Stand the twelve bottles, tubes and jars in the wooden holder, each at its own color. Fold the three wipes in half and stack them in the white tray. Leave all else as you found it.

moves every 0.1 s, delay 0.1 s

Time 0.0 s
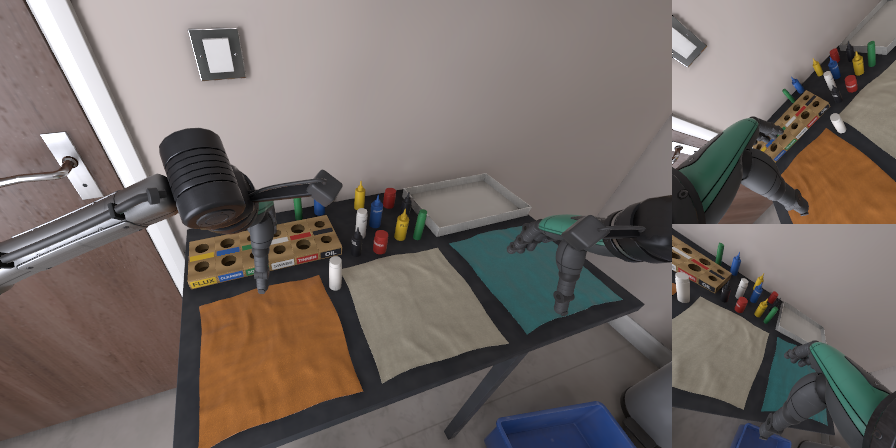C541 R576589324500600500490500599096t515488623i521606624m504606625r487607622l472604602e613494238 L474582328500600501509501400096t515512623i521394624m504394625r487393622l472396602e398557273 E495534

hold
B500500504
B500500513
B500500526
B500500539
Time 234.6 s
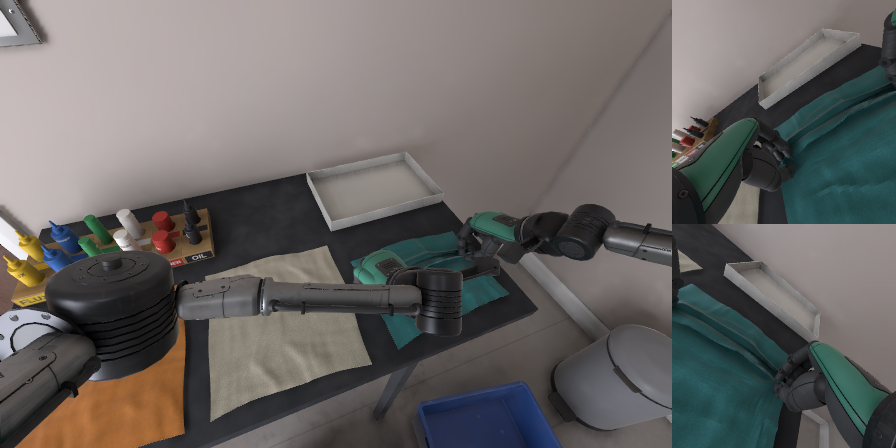C548 R567623342492600506460491591000t518540623i522554624m506550620r490542560l478540555e623540255 L524623321502599512541510409010t516466624i521442626m503438627r490460566l479461560e448568283 E491541

Li500501500m501501499
Lt503481495i500511496m501512495
Lt503478493
Lt503478492m500511494
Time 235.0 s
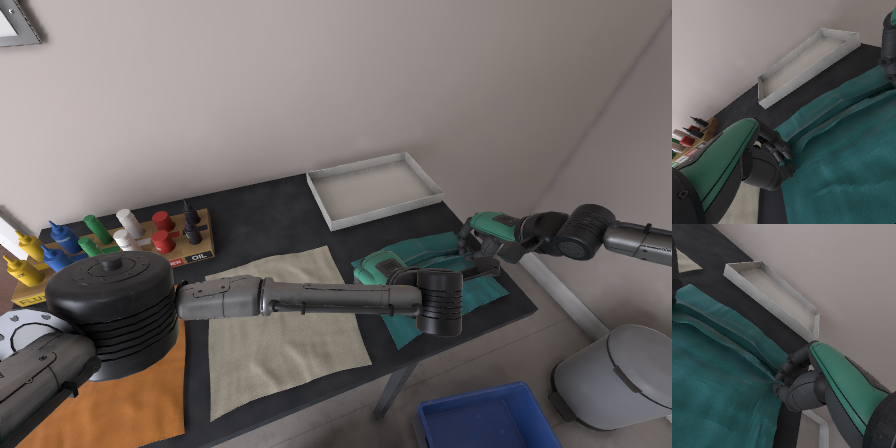C548 R567623342492600506460491591000t518540623i522554624m507550620r490542560l478540555e623540255 L524623321502599512541510409000t516457622i522447624m504447623r490460566l479461560e448568283 E491541

Li499507497m501511494
Lt503487494m501510493
hold
hold
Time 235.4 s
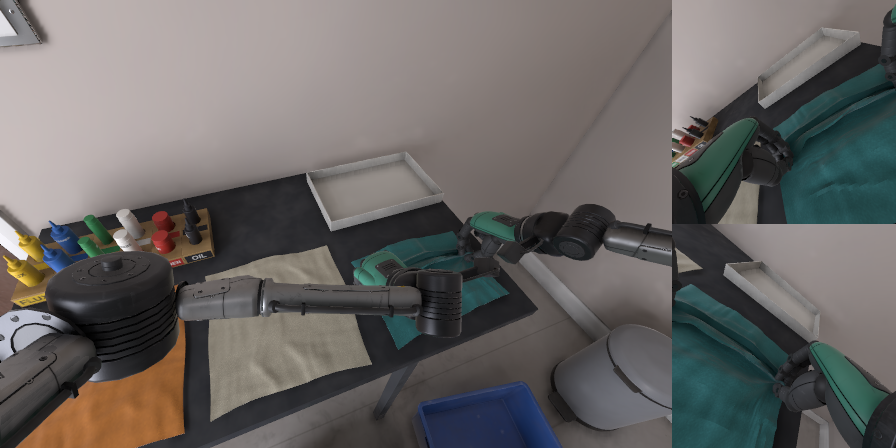C548 R567623342492600506460491591000t518540623i522554624m507550620r490542560l478540555e623540255 L524623321502599512541510409000t518456622i522447624m507453619r490460566l479461560e448568282 E491541

Lm498507494
hold
hold
Lm500505495
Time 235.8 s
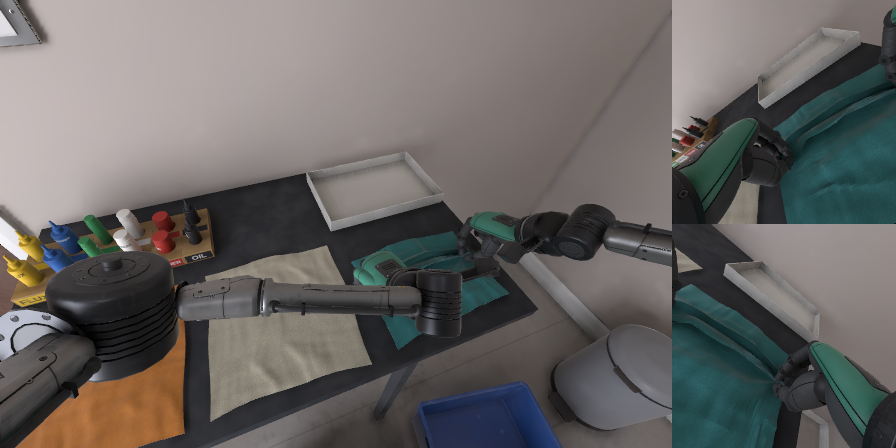C548 R567623342492600506460491591000t518540623i522554624m507550620r490542560l478540555e623540255 L524623321502599512541510409000t517455622i522447624m505457614r490460566l479461560e448568282 E491541

hold
Lm500504495
R500501500499500500500 L500499501499500500500m500504495
R500500500498500499500 L500497501497500500500e499504498
R500498500497500499500m498491493 L500496501497501500500m500503495e498507496
R500497500497500499500 L500496500497501499500m500503495e498507496
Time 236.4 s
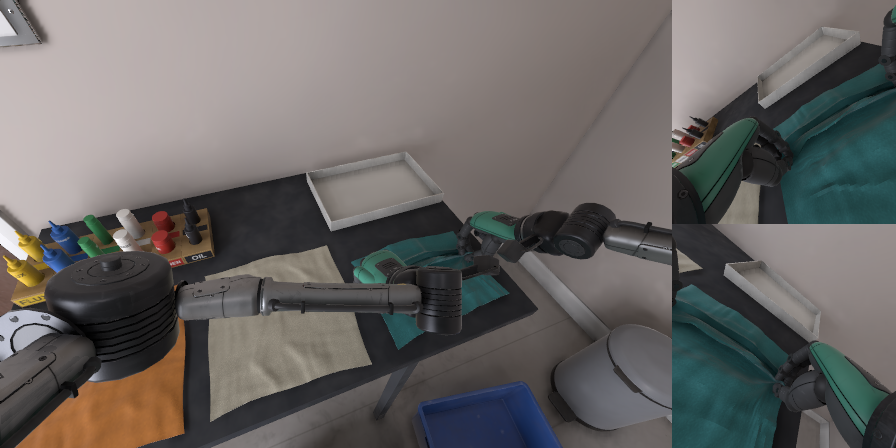C548 R567623342493600504460493591000t518540623i522554624m507550620r490542560l478540555e623540255 L524622321502600509541508409000t517454621i522446624m505459612r490460566l479461560e447570281 E491541

R500497500 Lm500503495
Rm497490493 Li499508496m500503495
hold
Li499509496
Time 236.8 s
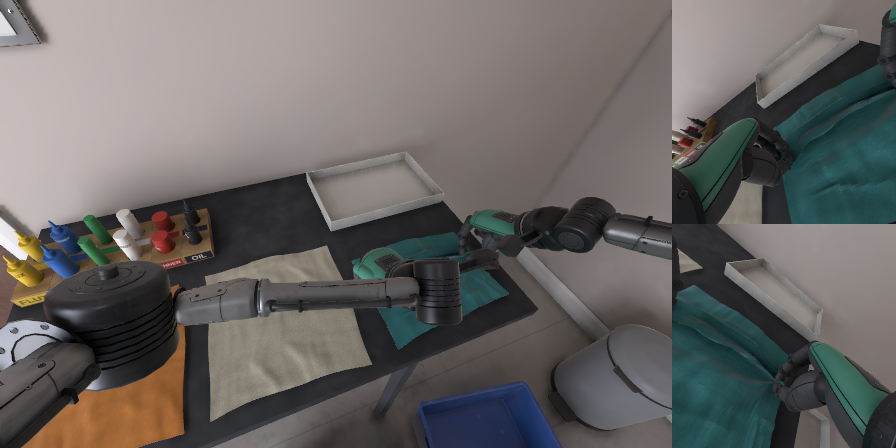C548 R567622342493600502460495591000t519540623i522554624m508550620r490542560l478540555e623540255 L523622321502600507540505408000t517454621i522445624m505460608r490460566l479461560e447571281 E491541

Rt495492501i499508501m501511505 Li499510495
Ri498506500m500509503
Ri498507501m500509503
Ri499509501m499508501 Li498511495
Ri500509501m498509502
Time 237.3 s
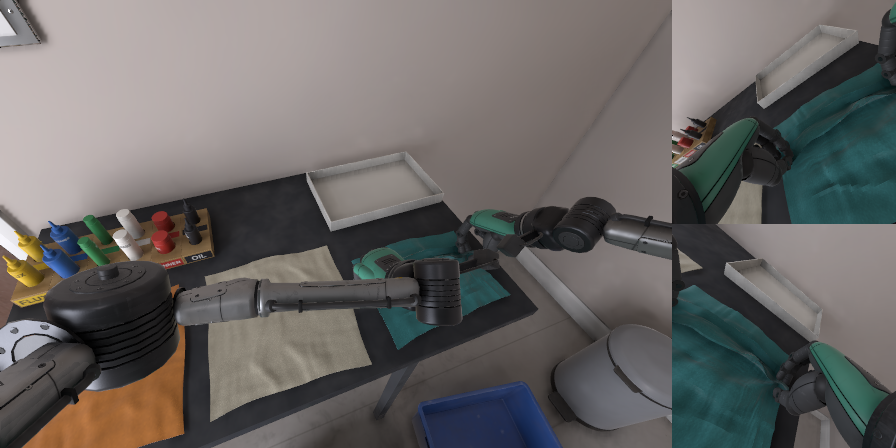C548 R567622342493600502460495591012t514533624i520561624m507558623r490542560l478540555e623540255 L524622321502600507540506408000t517454621i522446624m505460608r490460566l479461560e447571281 E491541

Ri500509501m498509502
Ri500510501m497509502
Ri500510501m498509501
Ri500509500m499509501
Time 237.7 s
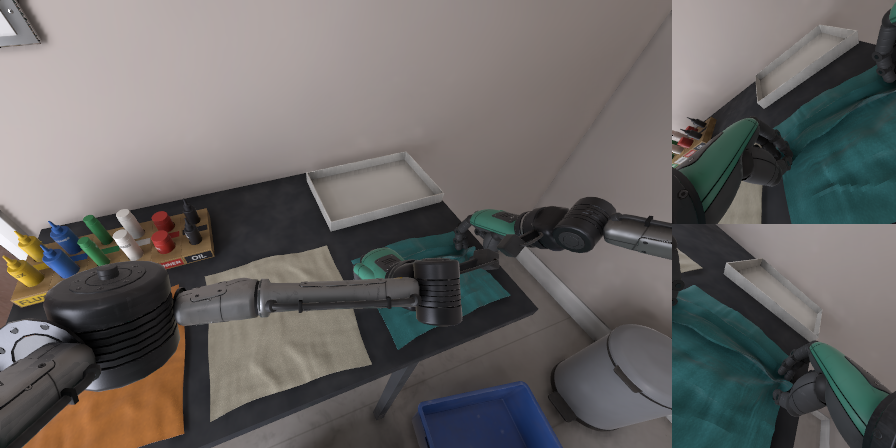C548 R567622342493600502460495591025t514532624i521573626m505570625r490542560l478540555e623540255 L524622321502600507540506408000t517454621i522446624m505460608r490460566l479461560e447571281 E491541

Ri500508499m500509500
Ri500506499m500507500
Rm500505500
hold
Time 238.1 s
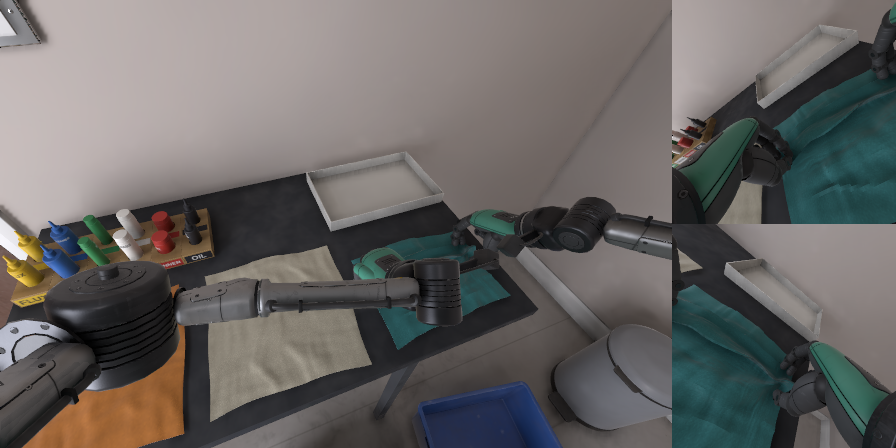C548 R567622342493600502460495591036t514532624i521583625m504581625r490542560l478540555e623540255 L524622321502600507540506408000t517454621i522446624m505460608r490460566l479461560e447571281 E491541

Lt498515503i499492501m500494506
Li498493500m500491507
Li499492501m500491507
Li500490502m500490507
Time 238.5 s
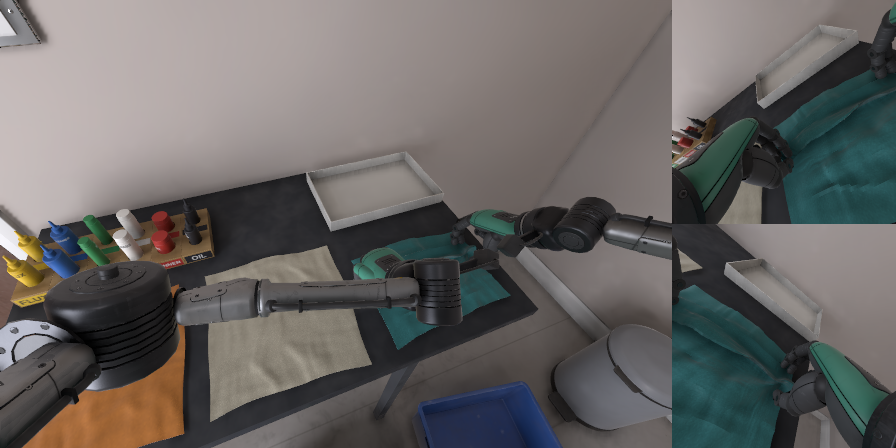C548 R567622342493600502460495591036t514532624i521584625m504582625r490542560l478540555e623540255 L524622321502600507540506408003t516465624i520440624m505454613r490460566l479461560e447571281 E491541

Li500490502m500490506
Li500491501m499489506
Li500492500m499489505
Li500492500m499489504
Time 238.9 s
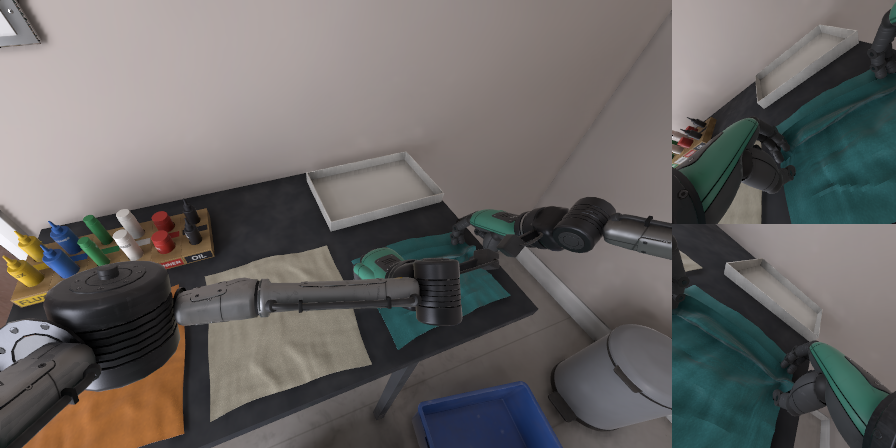C548 R567622342493600502460495591036t514532624i521584625m504582625r490542560l478540555e623540255 L524622321502600507540506408018t515468624i520428626m505441621r490460566l479461560e447571281 E491541

Li500491500m500490503
Li500491500m500490502
Lm500491501
Lm500491500
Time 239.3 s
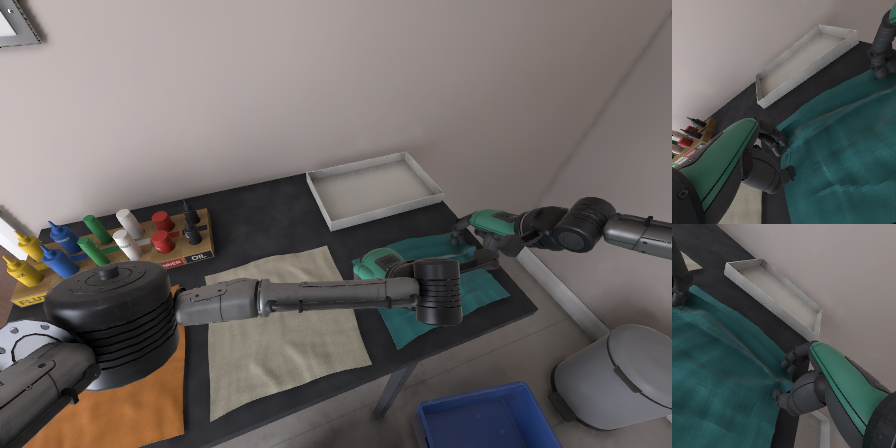C548 R567622342493600502460495591036t514532624i521584625m504582625r490542560l478540555e623540255 L524622321502600507540506408031t515469624i521418626m504428625r490460566l479461560e447571281 E491541

Lm500492500
hold
hold
R500497500499500500500 L500496500499500499500
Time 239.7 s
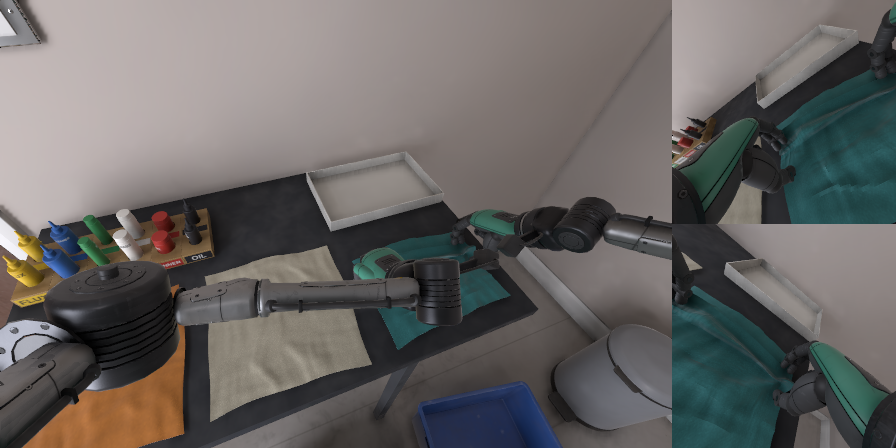C548 R567622342493600502460495591036t514532624i521584625m504582625r490542560l478540555e623540255 L524622321502600507540506408036t515469624i521416626m504419625r490460566l479461560e447571281 E491541

R500495500 L499491501498500498500
R500491501498500500500 L498487503497500497500
R499489501496500500500 L497487505496500496500
R498489503495500500500 L496490510496500496500
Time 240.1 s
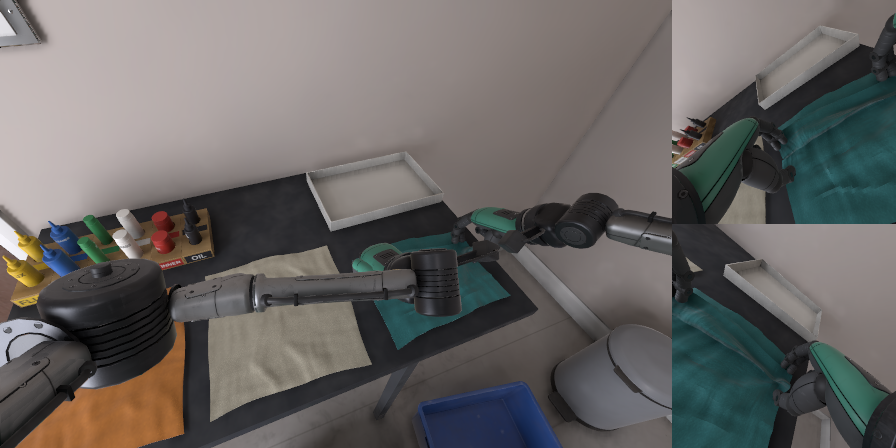C548 R567620342493600500460497591036t514532624i521584625m504582625r490542560l478540555e623539255 L523618321506600504540501408036t515469624i521416626m504419625r490460566l479461560e445570282 E491541

R496491506494500499500 L494494514495500497500
R495493509493500498500 L493497517495500497500
R494496509492500498500 L493498517495499497500
R494500509493500498500 L493499517496499497500
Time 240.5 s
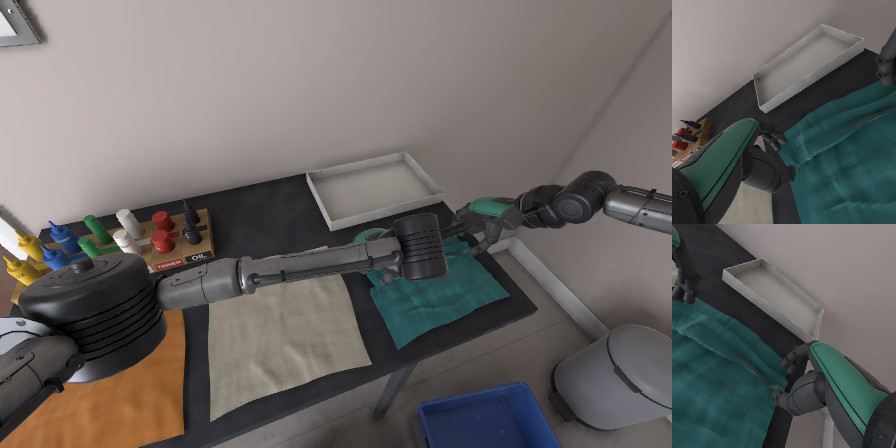C548 R566617345495599491460507591036t514532624i521584625m504582625r490542560l478540555e621542260 L521616327510599497540493409036t515469624i521416626m504419625r490460566l479461560e442569282 E491541

R495504508495500498500 L494501516496500498500
R497508505497500498500 L495506512497500498500
R499510502 L497510507498500499500
R500510499 L499512503
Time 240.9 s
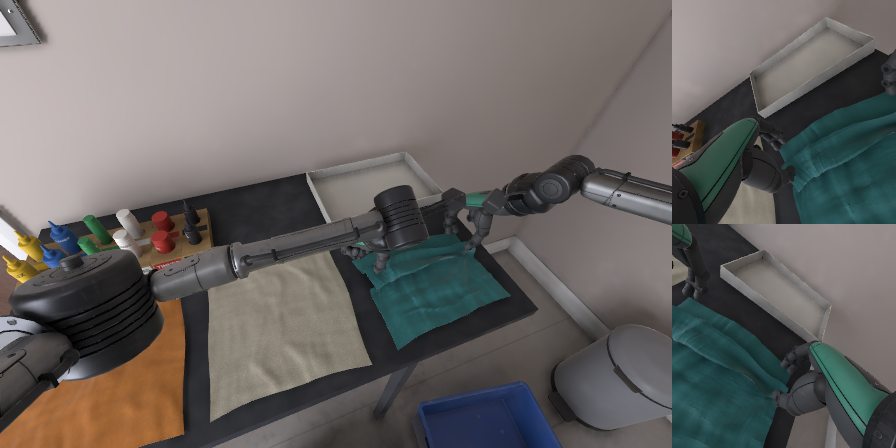C548 R564619347498599484460514591036t514532624i521584625m504582625r490542560l478540555e619545264 L519617333513599491540486409036t515469624i521416626m504419625r490460566l479461560e442569282 E491541

R500507499 L500510501e500500500
hold
L499501500
hold
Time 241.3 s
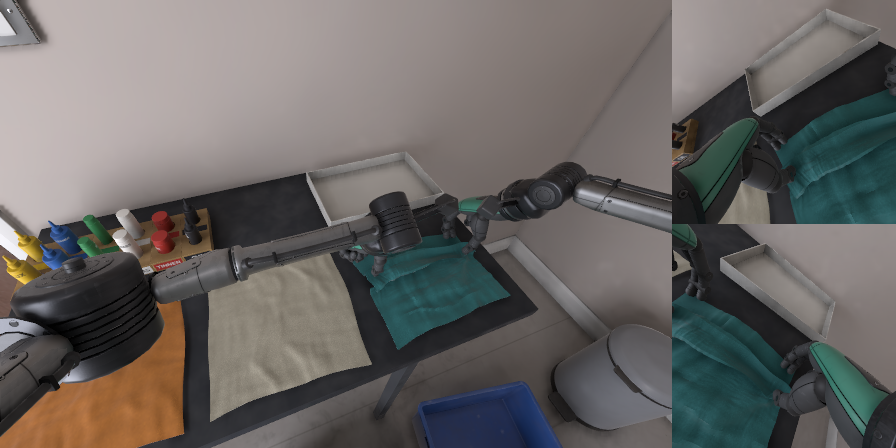C548 R564621347498599484460514591036t514532624i521584625m504582625r490542560l478540555e619546264 L519621333513599491540486409036t515469624i521416626m504419625r490460566l479461560e442569282 E491541

hold
hold
R500501500 L501501498
R500502500 L502502496
R500503499 L502502495
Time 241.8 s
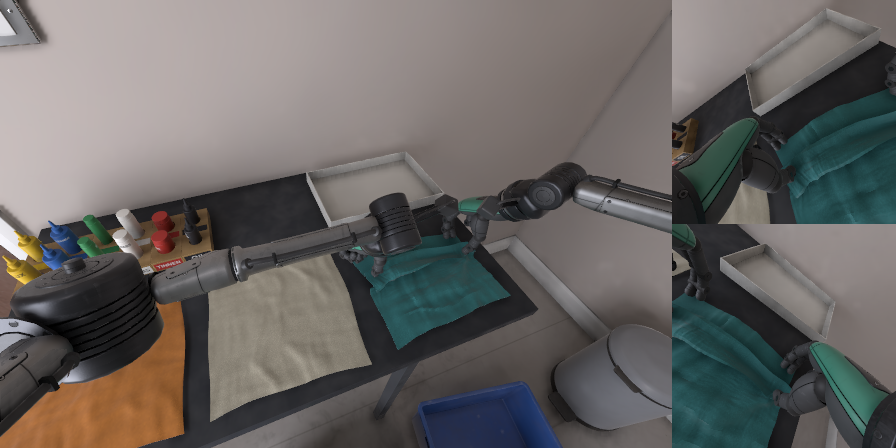C548 R564622347498599484460514591036t514532624i521584625m504582625r490542560l478540555e619546264 L519621333513599491540486409036t515469624i521416626m504419625r490460566l479461560e442569282 E491541

R500503499 L501501497
R500503499 L500502499
hold
L500502500
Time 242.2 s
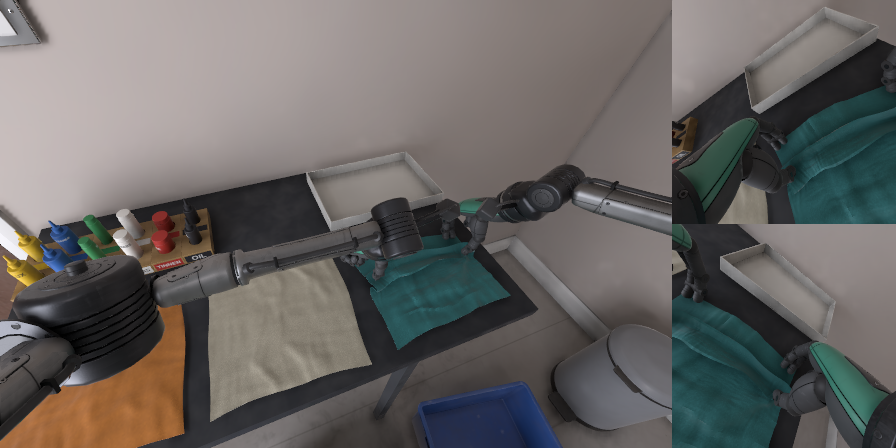C548 R564622347498599485460513591036t514532624i521584625m504582625r490542560l478540555e619546265 L519622332513599491540487409036t515469624i521416626m504419625r490460566l479461560e442570282 E491541

R500502499
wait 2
L500502500
R499502501 L499502502
R498502504 L498502505
R496502508 L497502507
R495502511 L496502510
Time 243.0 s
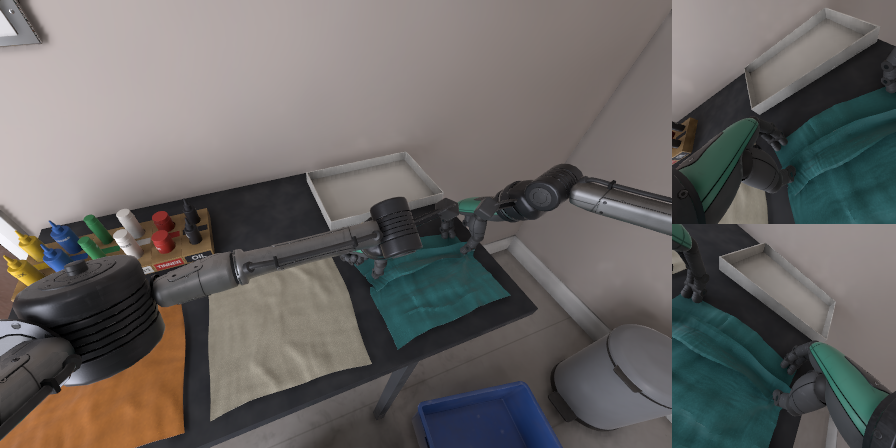C548 R564622349498599484460513591034t514532624i521583625m504578625r490542560l478540555e618547266 L519622333513599491540487409034t515469624i520419626m504421625r490460566l479461560e442569282 E491541

R494502512 L495502512
R494503513 L494502513
R500500500 L500500500
R503500495
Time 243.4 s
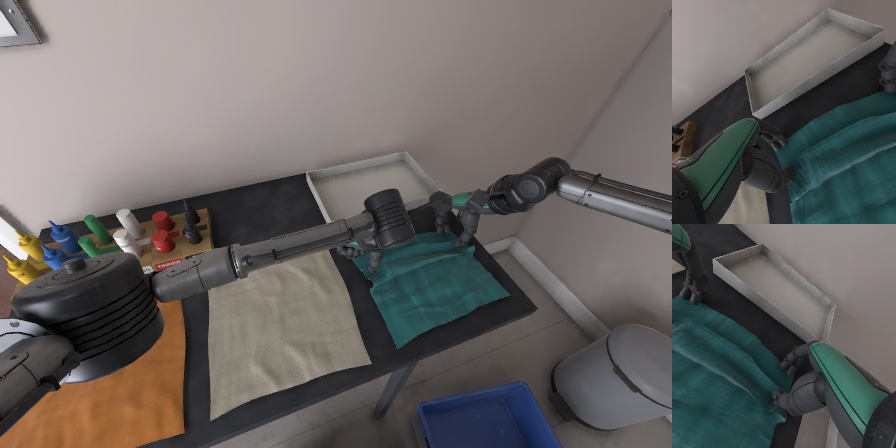C548 R562622352498599484460513591035t514532624i521583625m504579625r490542560l478540555e616548268 L518622336513599491540486409035t515469624i521418626m504419625r490460566l479461560e442569282 E491541

hold
hold
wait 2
L500501500
R499502502 L499501502
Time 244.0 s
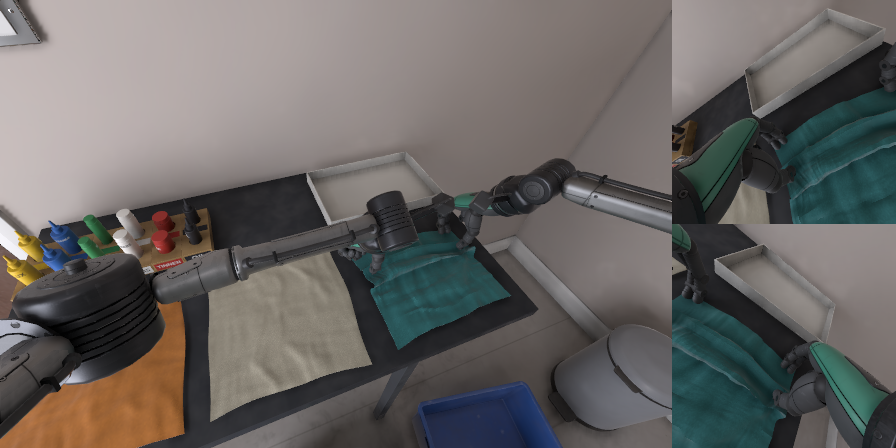C548 R563622351498599485460513591037t514532624i521584625m504582625r490542560l478540555e617548267 L518622335513599491540486409037t515469624i521416626m504418625r490460566l479461560e442569282 E491541

R498502504 L499501504
R497502507 L497502507
R497502510 L496502509
R495503512 L495502511
